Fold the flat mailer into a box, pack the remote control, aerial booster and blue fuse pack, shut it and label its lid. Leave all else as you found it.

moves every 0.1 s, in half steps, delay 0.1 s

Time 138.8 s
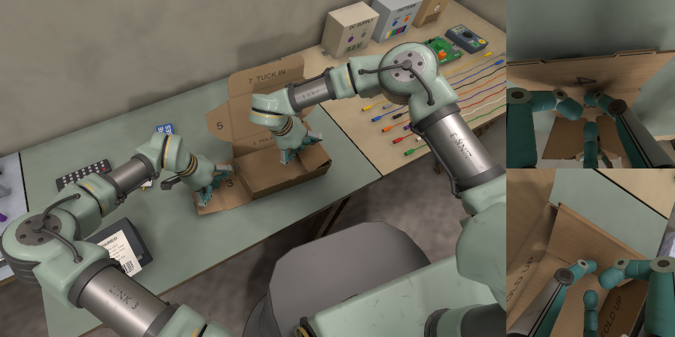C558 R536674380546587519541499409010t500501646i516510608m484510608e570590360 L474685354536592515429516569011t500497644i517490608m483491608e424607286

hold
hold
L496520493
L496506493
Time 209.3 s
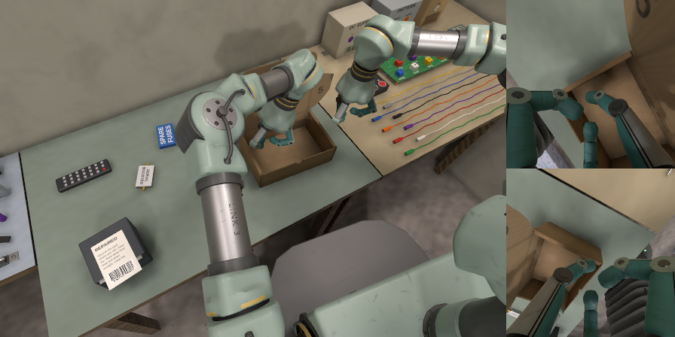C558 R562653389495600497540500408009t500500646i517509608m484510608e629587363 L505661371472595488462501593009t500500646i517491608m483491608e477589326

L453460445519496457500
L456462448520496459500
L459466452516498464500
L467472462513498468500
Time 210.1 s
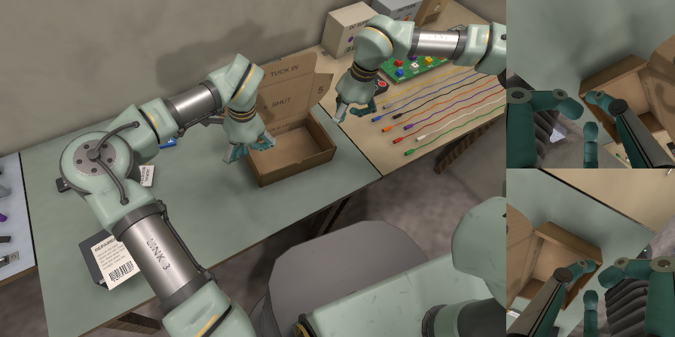C558 R562653389495600498540500408009t500500646i517509608m484510608e629587363 L496653361504600502460500592009t500500646i517491608m483491608e446591309

hold
L500498498
hold
Lt500504502i501499504m499499504
Lt500524507i508495521m492495521
Lt500550508i529483537m471483537
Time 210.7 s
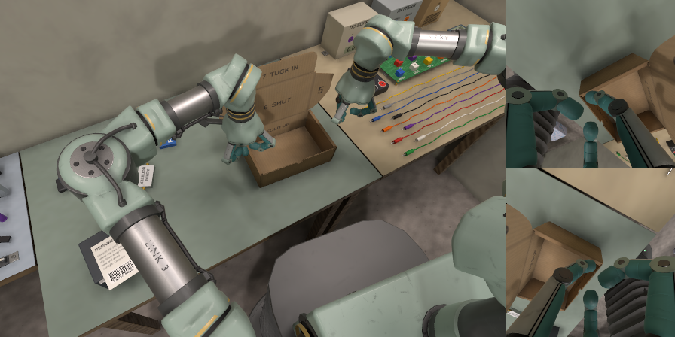C558 R562653389495600498540500408009t500500646i517509608m484510608e629587363 L496653361505600502460500592012t500502648i517490611m483490610e445592308

Lt500568501i543475534m457475534
Lt500558493i546474517m454474517
Lt500536491
Li515492498m486492498
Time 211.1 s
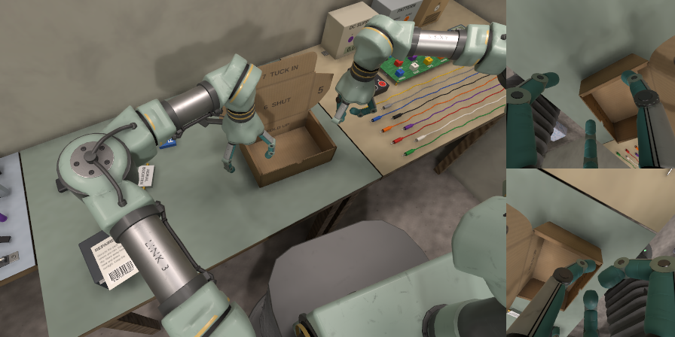C558 R562653389495600498540500408009t500500646i517509608m484510608e629587363 L496653361505600502460500592128t500573650i562464648m438464648e445592308

Lt500505498i505497499m495497499
hold
Rt500496502i500501504m499500504
Rt500476507i508505521m491505521
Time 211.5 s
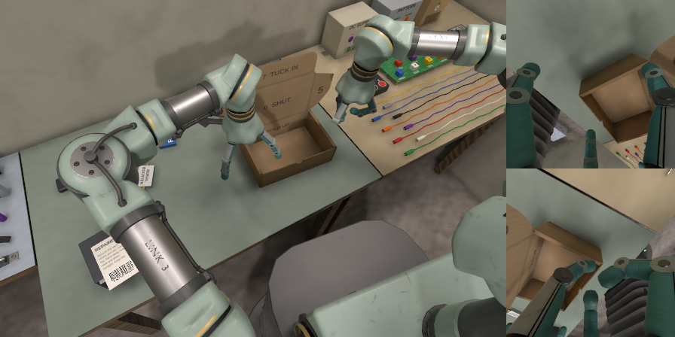C558 R562653389495600498540500408010t500499647i517510609m484510609e629587363 L496653361505600502460500592142t500582646i571459647m429459646e445592308

Rt500450508i529517537m471517537
Rt500432501i543525534m457525534
Rt500441493i546526517m454526517
Rm470517503
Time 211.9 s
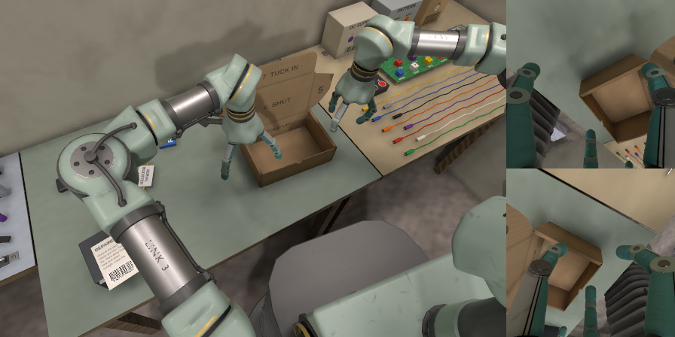C558 R562653389495600498540500408098t500442654i549529647m451528647e629587363 L496653361505600502460500592142t500582646i571459647m429459646e445592308

hold
Ri505503499m495503499
hold
hold
hold
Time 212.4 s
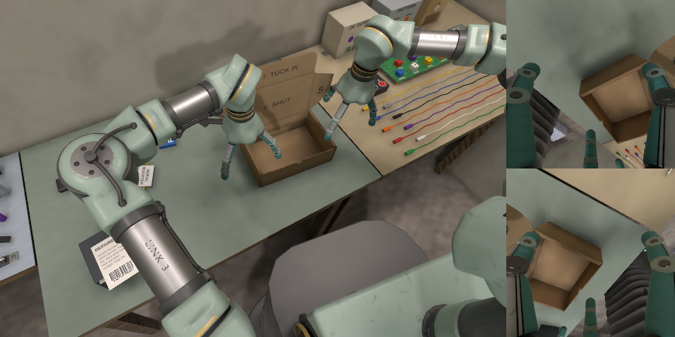C558 R562653389495600498540500408142t500418646i571541647m429541646e629587363 L496653361505600502460500592142t500582646i571459647m429459646e445592308

R505494497502498500500t500511500i492496500m508496500 L495498497500496500500t500491500i492504500m508504500
R517488492502496498500t500513500i489494500m511494500 L489498498500492500500t500487500i489506500m511506500
R536480486502490498500t500512500m510494500 L477498497500484500500t500488500i490505500m510506500
R558468477502484498500t500507500i491495500m509495500 L463498498500476502500t500492500i491505500m509505500
R579458470502476498500t500505500i491494500m510494500 L448498497500466502500t500494500i490506500m510506500
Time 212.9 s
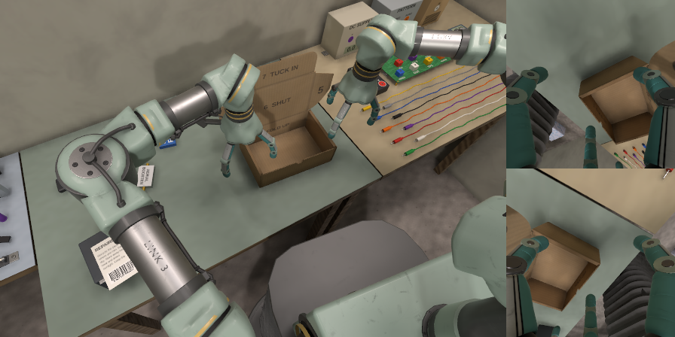C558 R565652388496600498543500410123t500432647i561535647m440535647e633585361 L494653361504600502456500590123t500569647i560465647m440465647e444592307

R597448464503472495500t500505500i491494500m510494500 L436498496498458502500t500495500i491506500m510506500
R602446461503470495500t500505500i491495500m510494500 L430498497498454502500t500495500i491505500m510506500
R600448461503470495500t500506500i491495500m510494500 L425500496498452502500t500494500i492505500m508505500
R587456466501474496500t500507500i490495500m510494500 L424500498498452502500t500493500i496502500m504502500
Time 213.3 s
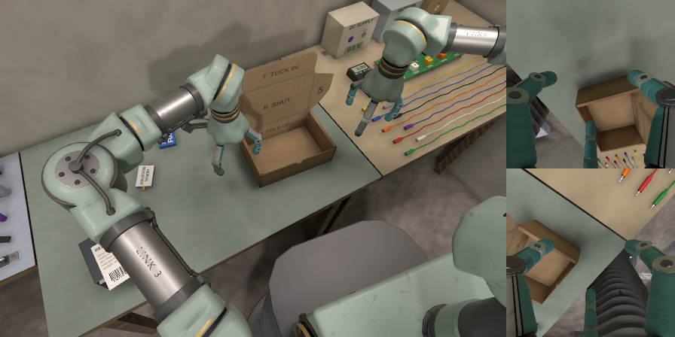C558 R579644383498600499555501417101t500438647i550529647m451528647e647581354 L484653361503600502438500578101t500562647i550471647m451472647e439592303

R566464475501480496500t500508500i490494500m510494500 L424500498498450502500t500492500i496502500m503502500
R543476482501486496500t500509500i490494500m510494500 L424498498498450502500t500501500i499501500
R522486489t500509500i490494500m510494500 L423498497498450502500t500495500i488507499m513507499
R509492494t500508500i490494500m511494500 L423498497498452500500t500499500i499501500m501500500
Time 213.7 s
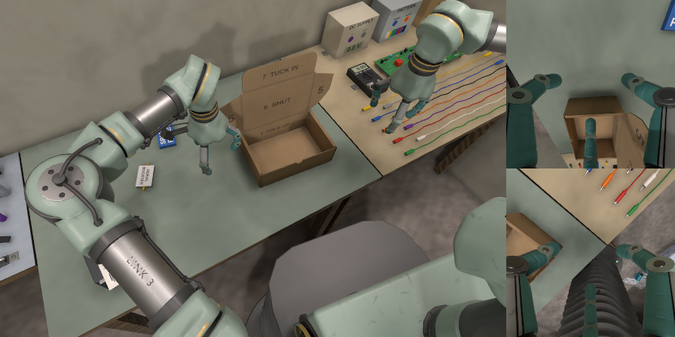C558 R589640380499600500564500423080t500446647i540523647m462522647e653580350 L474653361501600502421500562091t500556647i546474647m455474647e436593299

Rt500511500i489494500m509495500 L423500497498452500500t500495500
R502496498500500500500t500512500i495497500m505497500 L426500498498454500500t500497500
Rt500512500i495497500m503498500 L432500497498456502500
Rt500502499i497498499m502499499 L442498498498462502500
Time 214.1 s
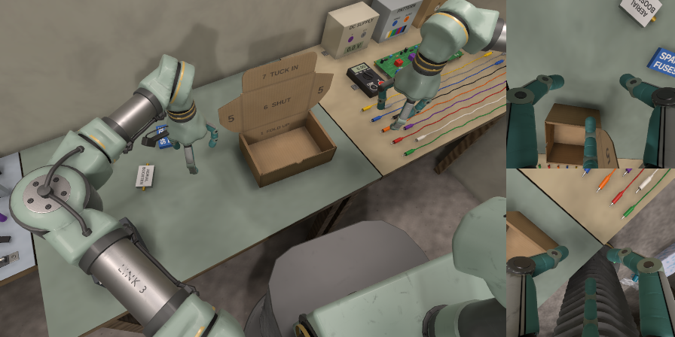C558 R590639380500600500565500424053t500461647i529517647m472516647e654580349 L461654361501600501407500536086t500552647i544475647m456475647e432594295

Rt500507498i487492496m512493496 L454498498498470502500
Rt500504500i499499500m501500500 L471498498498480500500
L483498498
Ri504502501m496502501 L493498497500496500500
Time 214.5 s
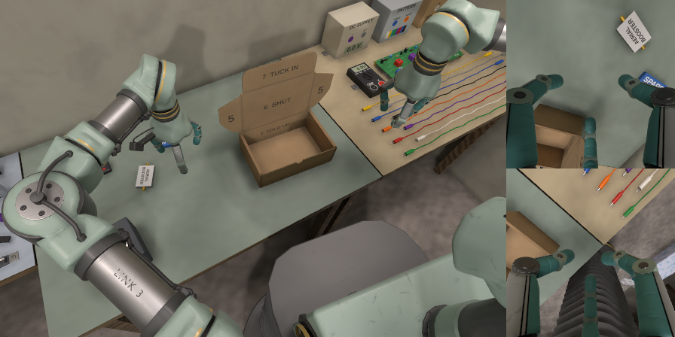C558 R590639380500600500565500424039t500468646i522513646m478513645e654580349 L454654361500600500402500521086t500551647i544475647m456474647e431594294

Rt500502500i503502500m497501500
Ri501501500
hold
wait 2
L502496498
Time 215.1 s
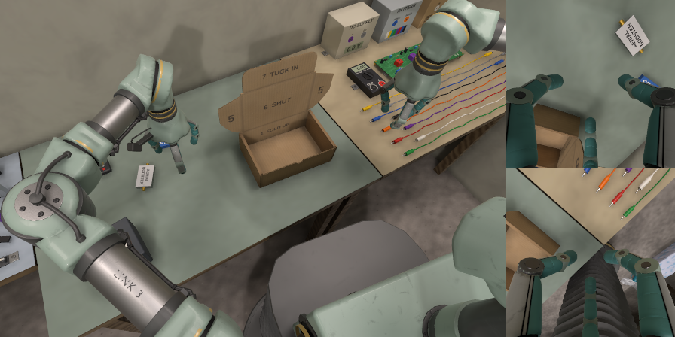C558 R590639380500600500565500424044t500470646i526515646m474515646e654580349 L453654361500600500402500520086t500551647i544475647m456474647e431594293

L504496499
hold
hold
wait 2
B501500500
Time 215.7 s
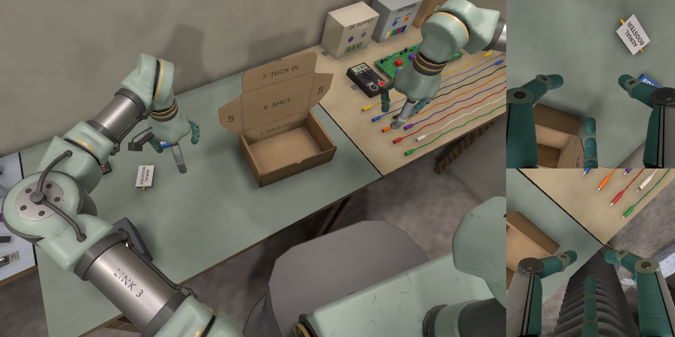C558 R590639380500600500565500424044t500470646i526515646m474515646e654580349 L453654361500600500402500520086t500551647i544475647m456474647e431594294

B508503496
B519507490
B531511484
B536512483
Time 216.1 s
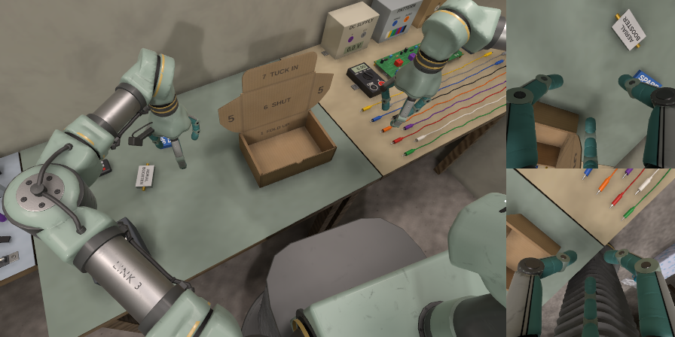C558 R590638382499600501563501423044t500470646i526515646m474515646e653580350 L453653365499600500402499522086t500551647i544475647m456474647e430594298

B534511484
B523508489
hold
hold
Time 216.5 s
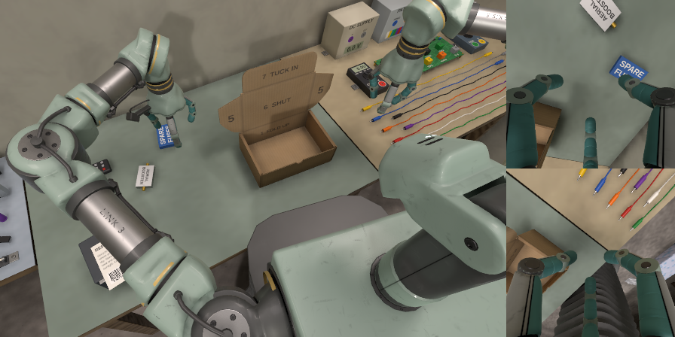C558 R586640393500600499560499420044t500470646i526515646m474515646e649580357 L448655382500600499403500525086t500551647i544475647m456474647e423594314

hold
R502498498
hold
hold
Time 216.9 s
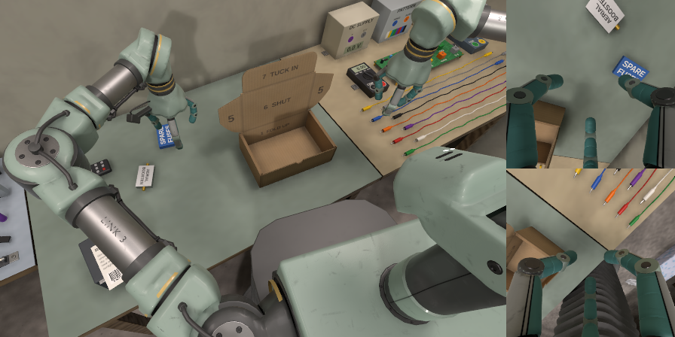C558 R587639390500600500560500420044t500470646i526515646m474515646e649580356 L450653379500600500403500525086t500551647i544475647m456474647e423594314

hold
hold
hold
hold
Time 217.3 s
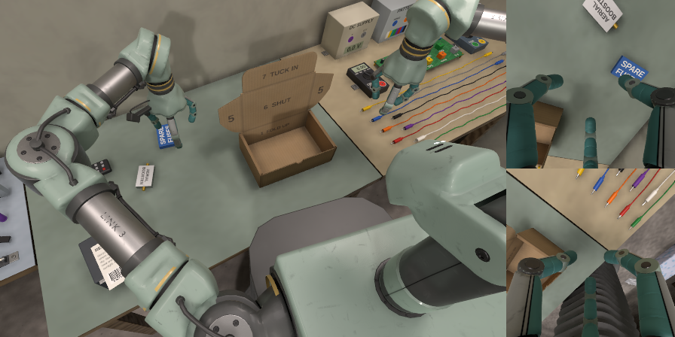C558 R587639391500600500560500420044t500470646i526515646m474515646e649580357 L449654380500600500403500525086t500551647i544475647m456474647e423594314

hold
hold
L500498498
L500498498
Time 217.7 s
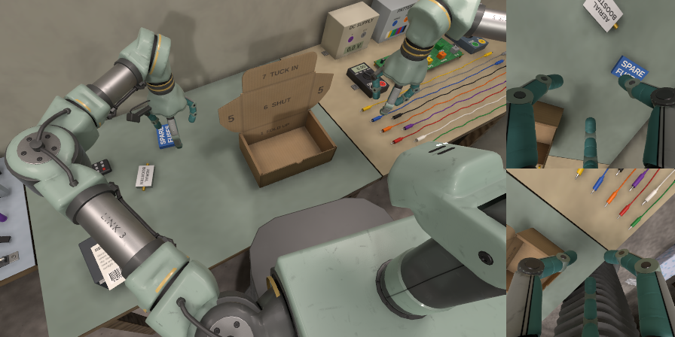C558 R587639391500600500560500420044t500470646i526515646m474515646e649580357 L449654380500600500403500525086t500551647i544475647m456474647e423594314

L493502504
L485512514
L470528529
L457542544
L447550555
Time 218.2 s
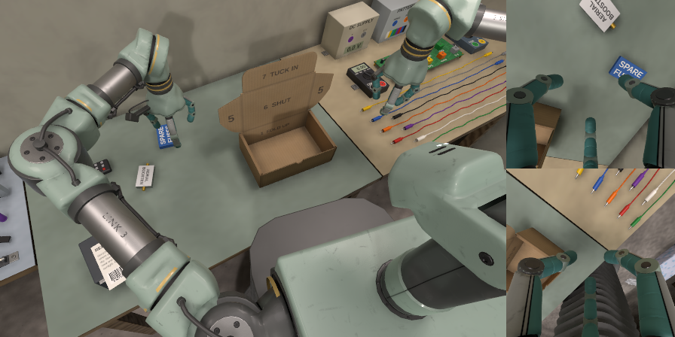C558 R587639391500600500560500420044t500470646i526515646m474515646e649580357 L447656382500600500403500525086t500551647i544475647m456474647e424596316

L442554560
L443556558
L448560552
L461566537
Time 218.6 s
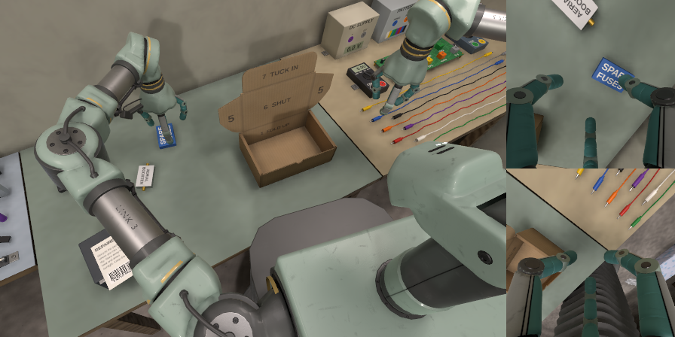C558 R587639391500600500560500420044t500470646i526515646m474515646e649580357 L438665392500600499403500525086t500551647i544475647m456474647e430602323

L475572524
L488568509
L495554503
L500532498
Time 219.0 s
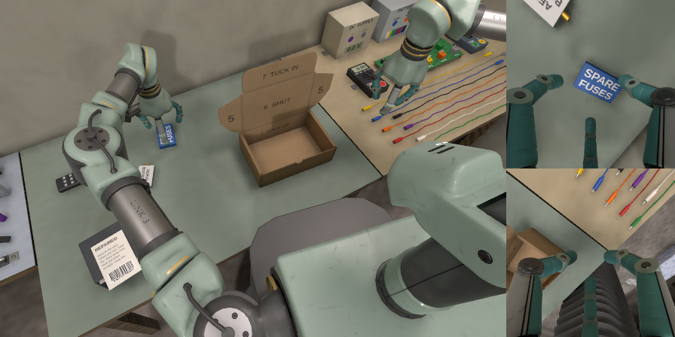C558 R587639391500600500560500420044t500470646i526515646m474515646e649580357 L434675396500600499403500525086t500551647i544475647m456474647e432608326

hold
L501504496
hold
hold
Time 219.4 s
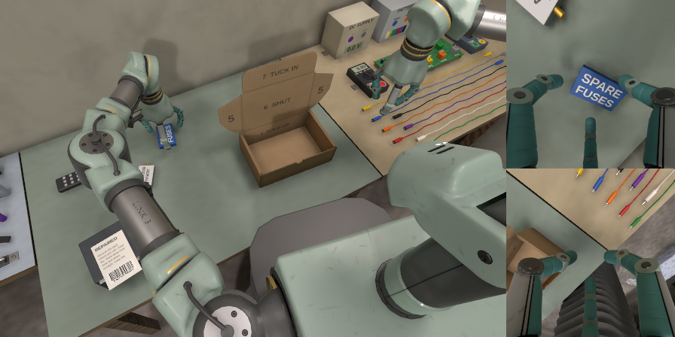C558 R587639391500600500560500420044t500470646i526515646m474515646e649580357 L434679396500600500403500525086t500551647i544475647m456474647e432611326

hold
L498508498500498500500t500495500i496502500m504503500
L496520499
L494530499500496500500t500495500i496502500
L494532499500494500500i497502499m503502499
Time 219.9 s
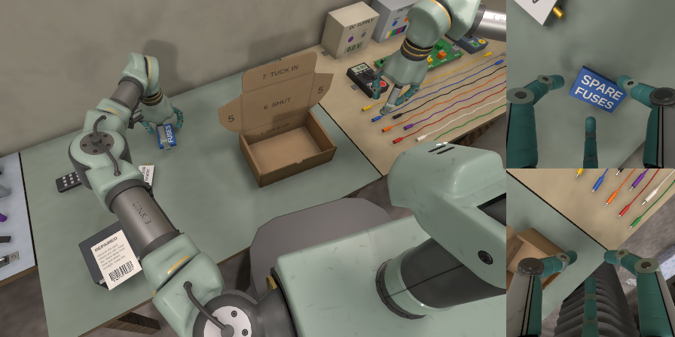C558 R587639391500600500560500420044t500470646i526515646m474515646e649580357 L433681397500600500403500525079t500547647i541476647m459476647e433612326

L495522497t500494499i492505499m508504499
Lt500497500i497502500m503502500
L499502496t500501500i501499500m499499500
Lt500497500i497501500m503501500
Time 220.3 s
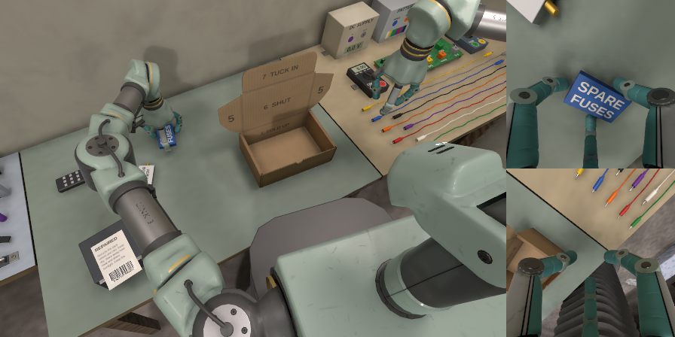C558 R587639391500600500560500420044t500470646i526515646m474515646e649580357 L432685397500600499403500522068t500543647i536479646m464479646e433614327

Lt500495500i496502500m504502500
Lt500495500m504502500
Lt500495500i496502500m504502500
Lt500495500i496502500m504502500
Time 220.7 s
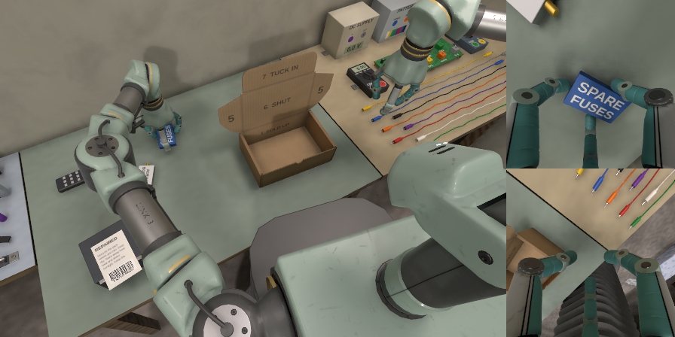C558 R587639391500600500560500420044t500470646i526515646m474515646e649580357 L432685397500600500402500522062t500539647i534481646m466480646e433614327

Lt500495500i496502500m504502500
Lt500499500i498501500m502501500
Lt500495498i494504498m507504498
Lt500492498i489507497m512507497
Lt500490497i488507496m513508496
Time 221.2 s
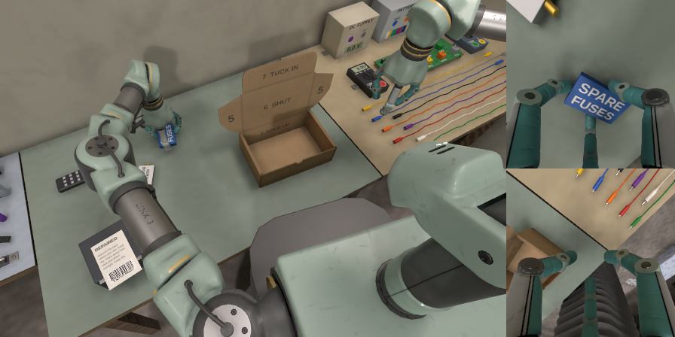C558 R587639391500600500560500420044t500470646i526515646m474515646e649580357 L432685397500600500402500522057t500536646i531482646m467481646e433614327

hold
Li491506497
Lm511508497
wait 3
L500494498
L500482498
L502466498i491505498m510509497
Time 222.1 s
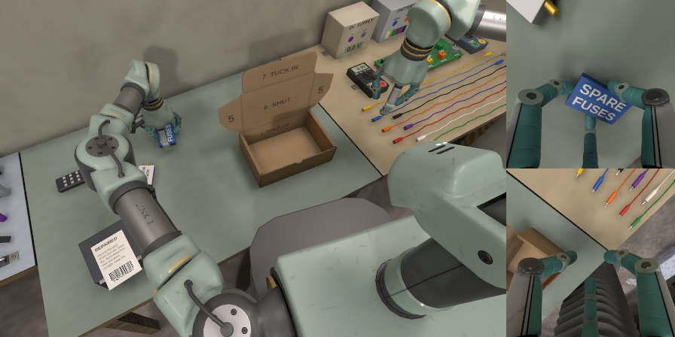C558 R587639391500600500560500420044t500470646i526515646m474515646e649580357 L432685397500600500402500522054t500535646i529483646m469481646e433614327

L503450495
L505440493
L511440483
L519444475
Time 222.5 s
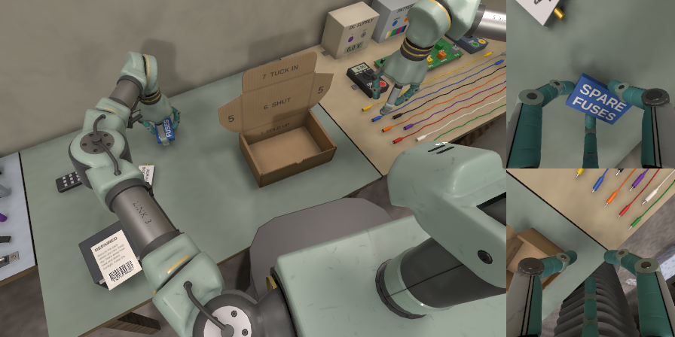C558 R587639391500600500560500420044t500470646i526515646m474515646e649580357 L433677396500600500402500522054t500536646i528483646m468481646e432609326

L529458465
L537470455
L553476441500498500500
L566478428
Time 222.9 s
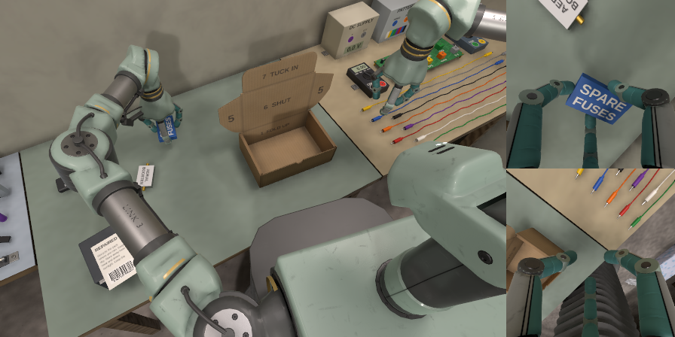C558 R587639391500600500560500420044t500470646i526515646m474515646e649580357 L438671391499600500402500522054t500536646i528483646m468482646e427605321

L579476413
L589474404500498498500
L599472400500496498500i492505497m510510496
L605472401
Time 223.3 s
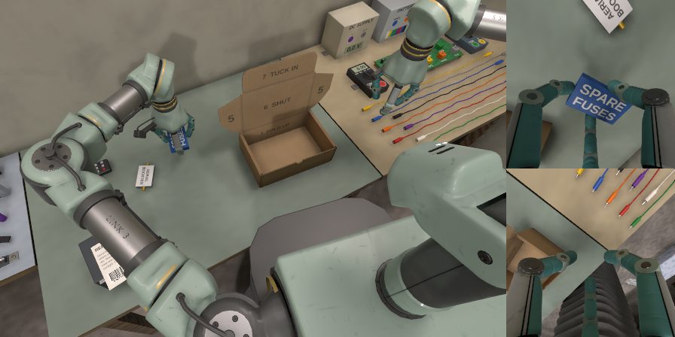C558 R587639391500600500560500420044t500470646i526515646m474515646e649580357 L451668377500600500402500521054t500536646i528483646m468482646e421603313

L611470408500496500500
L615466417
L622464432
L628464447500496498500
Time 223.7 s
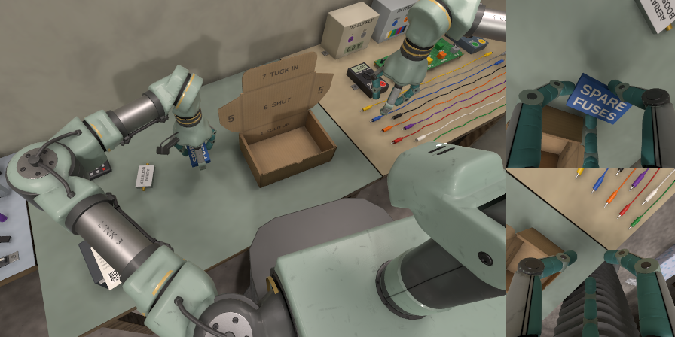C558 R587639391500600500560500420044t500470646i526515646m474515646e649580357 L469663364499600501402499519054t500536646i528483646m468482646e421601312

L634470474t500490497i494505498m511509497
L637476498498496498500
L637484525
L633490546498496498500
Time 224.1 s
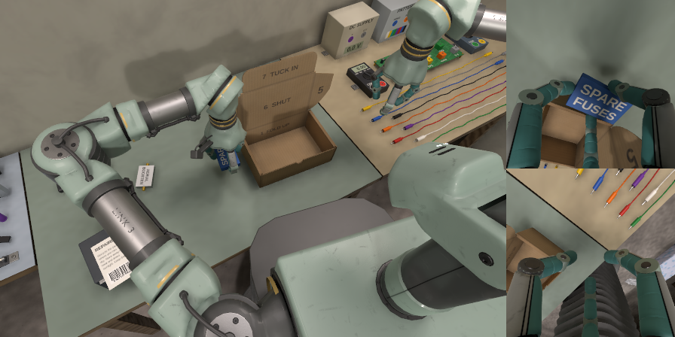C558 R587639391500600500560500420044t500470646i526515646m474515646e649580357 L489659362500600500401500517054t500536646i528483646m468482646e431599324

L628496562
L624500571502496500500
R499496496 L621502576
L617504576502498500500
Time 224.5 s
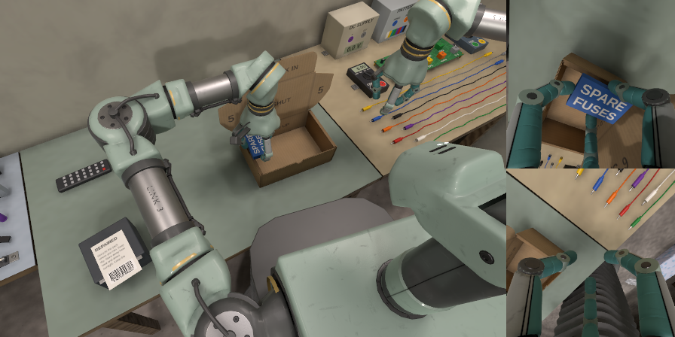C558 R587639391500600500560500420044t500470646i526515646m474515646e649580357 L509659373500600499401500515054t500536646i528484646m468482646e449599337

L608504570
L593504561502498500500
L574502549502498500500
L560504538
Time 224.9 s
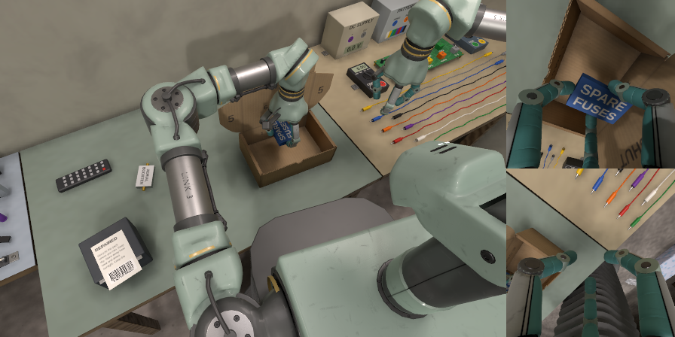C558 R587639391500600500560500420044t500470646i526515646m474515646e649580357 L525660383499600499401500514054t500536646i528484646m468482646e467600344

L545512529t499489497i495505498
L533522521
L521536514
L512546508
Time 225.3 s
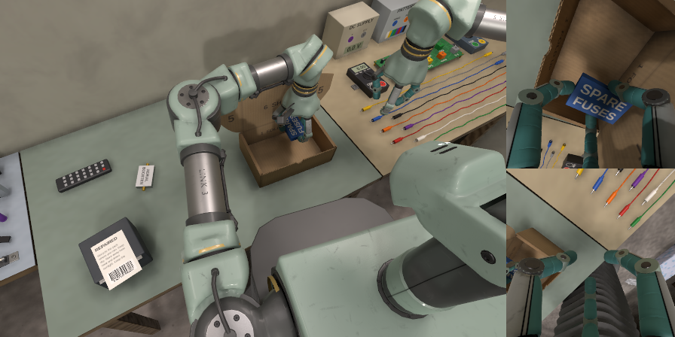C558 R587639391500600500560500420044t500470646i526515646m474515646e649580357 L532663388500600500401500514054t500536646i529484646m468482646e475602346

L503562503502498500500
L498576502
L498582500
L498580498
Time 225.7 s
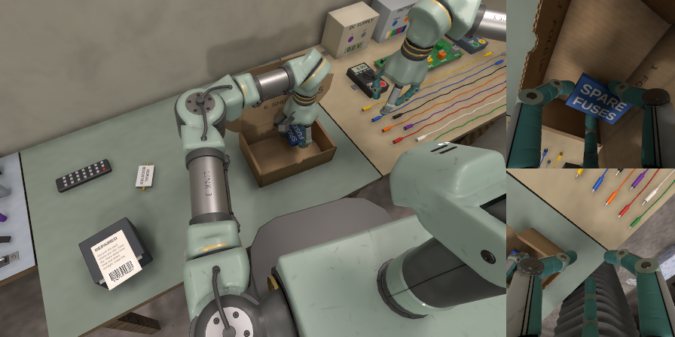C558 R587639391500600500560500420044t500470646i526515646m474515646e649580357 L532674389500600500401500513054t500536646i529484646m468482646e475609347

L500566498
L500550498
L499530496
hold
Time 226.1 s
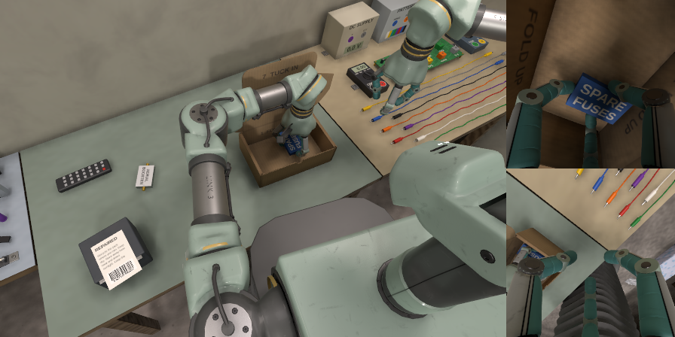C558 R587639391500600500560500420044t500470646i526515646m474515646e649580357 L532684389500600500401500513054t500536646i529484646m468482646e476616347

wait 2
Lt500492498i496503499m507507498
Lt500497500i499501500m503502500
Lt500501500i501500500m499500500
Lt500502500i502499500m498499500
Lt500503500i503498500m497499500
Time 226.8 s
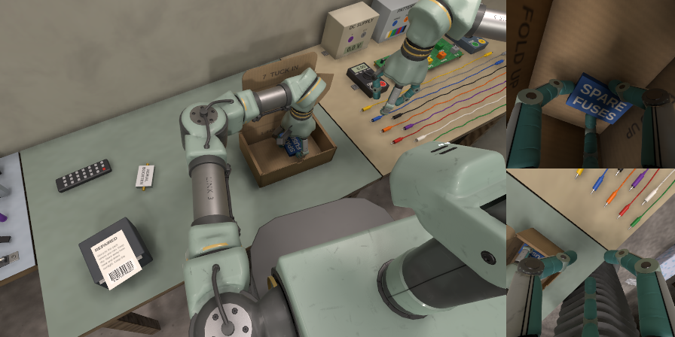C558 R587639391500600500560500420044t500470646i526515646m474515646e649580357 L532684389500600501401500513057t500538646i530483646m467481646e476616347

Lt500504500i504498500m496498500
Lt500509500i511494501m492495501
Lt500510500i512493501m490494501
Lt500508500i512492501m490494501
Lt500501500i510493500m492495500
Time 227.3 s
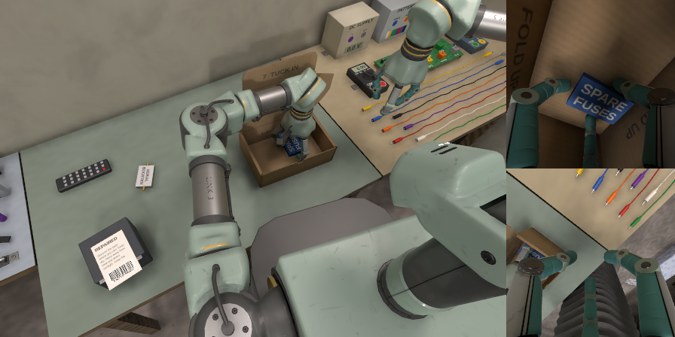C558 R587639391500600500560500420044t500470646i526515646m474515646e649580357 L532684389500600500401500513074t500547646i537479646m462478646e476616347

Li508495500m494497500
hold
Li503498501
Lt500499500i502499501
